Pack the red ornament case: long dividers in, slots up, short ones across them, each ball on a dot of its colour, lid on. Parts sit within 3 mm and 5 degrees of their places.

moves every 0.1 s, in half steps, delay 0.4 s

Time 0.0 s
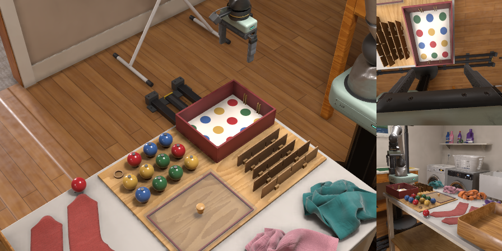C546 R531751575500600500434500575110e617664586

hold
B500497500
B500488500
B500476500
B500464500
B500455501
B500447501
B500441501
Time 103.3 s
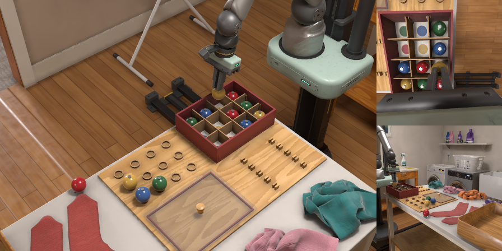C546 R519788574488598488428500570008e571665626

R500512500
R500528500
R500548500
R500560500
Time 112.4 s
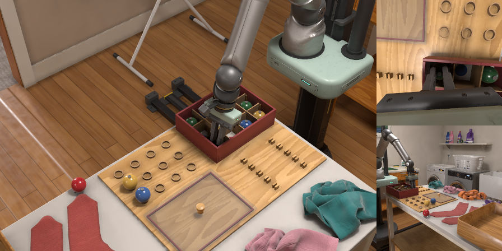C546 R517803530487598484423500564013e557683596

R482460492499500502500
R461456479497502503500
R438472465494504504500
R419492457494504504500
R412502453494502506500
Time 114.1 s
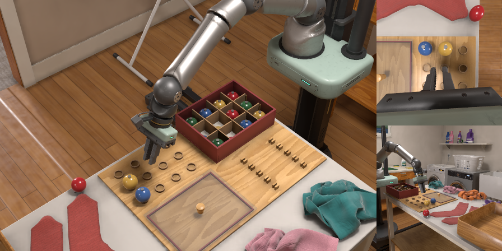C546 R460796499472592471428500569013e533717582

R496500494499500502500
R498500499
R500498500
R500502500500500500506
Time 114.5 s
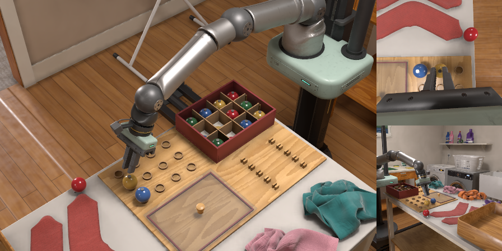C546 R451796495470590469429500570013e530732579

R500512500
R500526500
R500534500
R500532500
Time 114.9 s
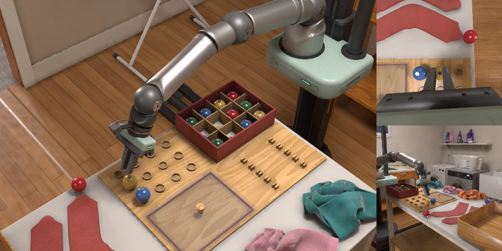C546 R451796494469590469429500570016e530732578

R500522500
hold
hold
hold
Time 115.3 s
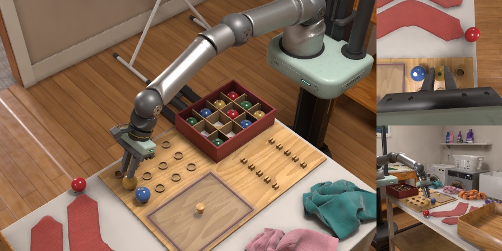C546 R451801494469590469429500570019e530734578

R500500500500500500480
hold
hold
hold
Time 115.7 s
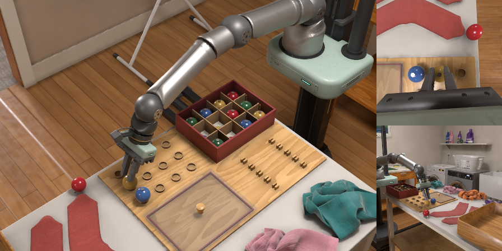C546 R451803494469590469429500570019e530735578

R500498500
R501486503
R505468504
R511440510
R521422519
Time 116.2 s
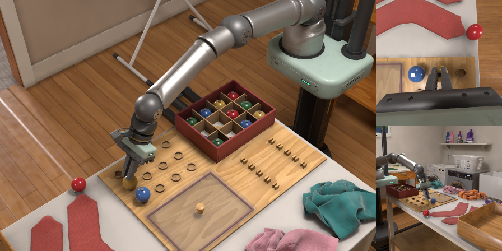C546 R451803494469590469429500570008e530735578

R541428536
R559450551
R572474563e539386555
R580492570
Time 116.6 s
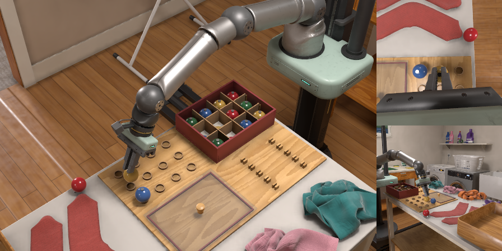C546 R454791497469590469429500570008e532722581

R583500573
R584502571
R583502573
R582502571
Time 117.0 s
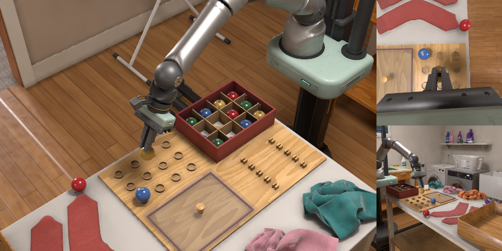C546 R469784510469590468429500570008e541697592

R584502571
R582502571
R582500571
R582502571
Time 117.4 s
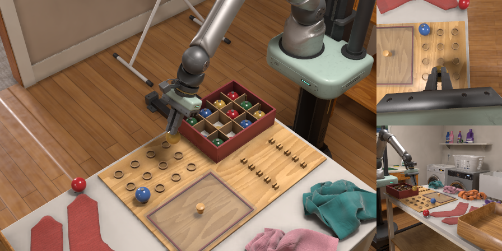C546 R487784526469590468429500570008e553681603

R579504568
R574506562
R552516546
R530524524
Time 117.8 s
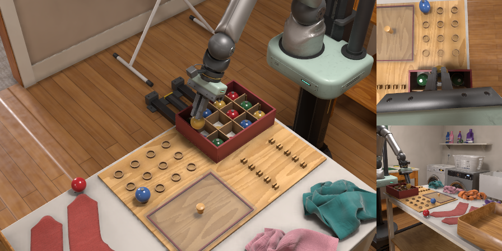C546 R505784542469590468429500570008e566670612

R510520508
R503508503
hold
hold
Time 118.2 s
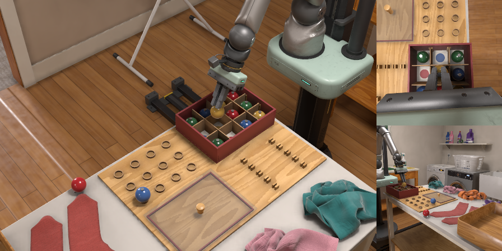C546 R517787552469590469429500570008e574667617

R500512500
R498528499
R498548499
R500560500
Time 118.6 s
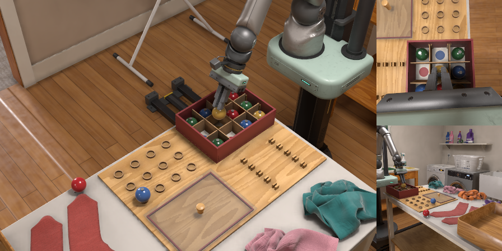C546 R518788553469590469429500570008e573667616

R500550500
R500534500
R499516502
hold
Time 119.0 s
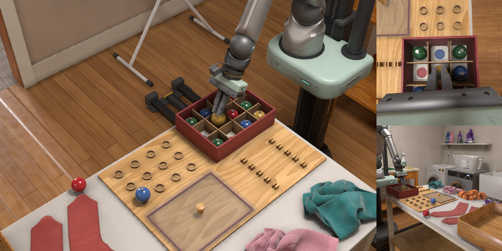C546 R518798552469590469429500570008e570670609

hold
R501500498500500500510
R501500498500500500505
R500500500
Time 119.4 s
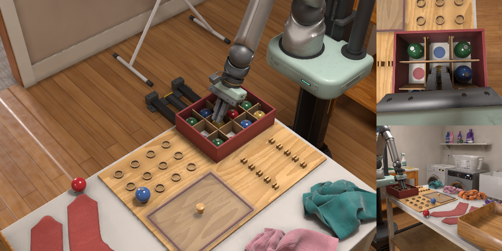C546 R517802553469590469429500570008e568673605

hold
R500498500
R500486500
R497472497
R483460480
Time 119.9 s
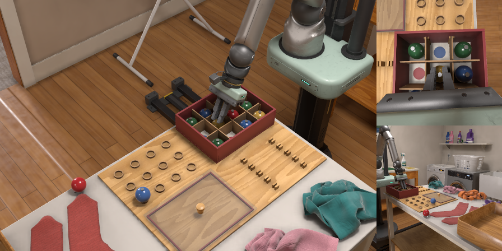C546 R517803552469590469429500570013e568673605

R467458460500498500500
R451474438
R440492426500498500500
R436504420
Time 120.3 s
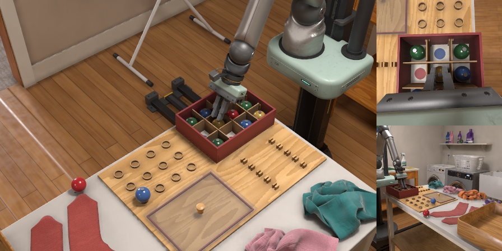C546 R516797551469590469429500570013e569671609

R436504420499498502500
R436502418497496501500
R436502418
R433502421499498502500
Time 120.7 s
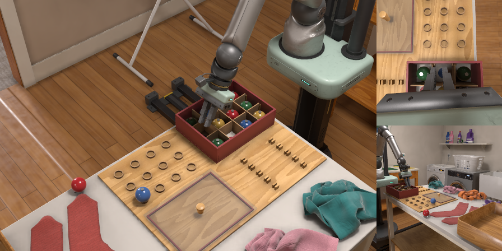C546 R503794535470590469428500569013e560676604

R436502418499496502500
R436502420
R435504422497498501500
R436504418
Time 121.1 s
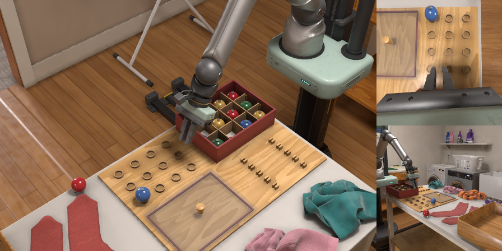C546 R489794517470590468426500567013e550688595

R436502420499498502500
R441502424499496502500
R445502430
R458502448
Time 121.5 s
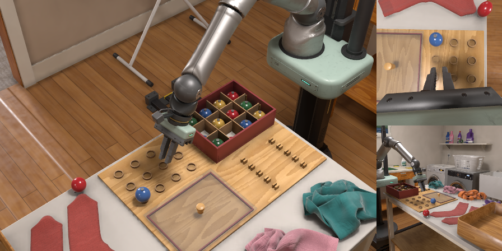C546 R475795499471590467425500566013e541704585

R473502466
R487498483497500501500
hold
R498498499
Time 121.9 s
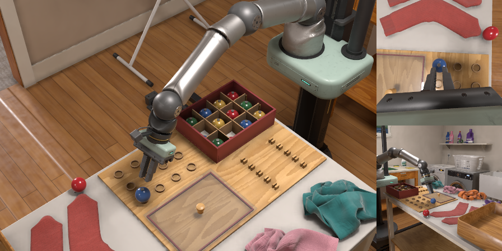C546 R463796485471590466424500565013e535728575

hold
hold
R500514500500500500507
R500530500
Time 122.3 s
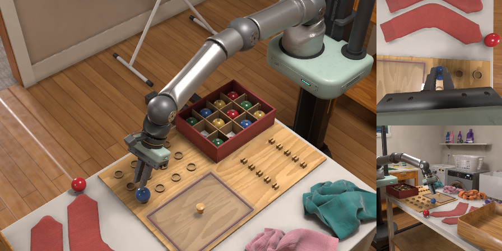C546 R461795483471589466424500565013e535734574

R502536501
R502530501
R500518500
hold
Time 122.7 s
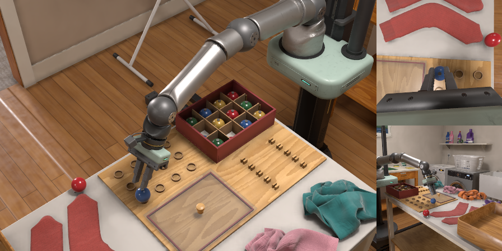C546 R461799483471589466424500565020e534735573

hold
R500500500500500500480
hold
hold
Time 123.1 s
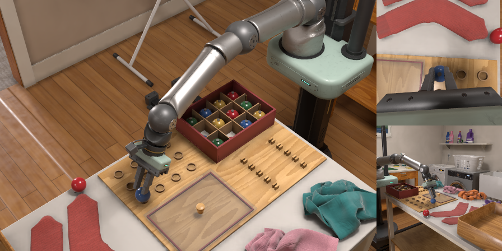C546 R462803483471589466424500565020e534736573

hold
R500498500
R501484503
R504466506
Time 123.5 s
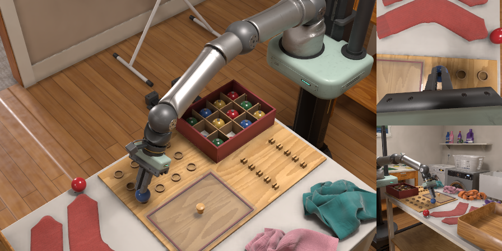C546 R462803483471589466424500565008e534736573

R509440511
R516424522
R533430542e512388546
R547450562
R557472575
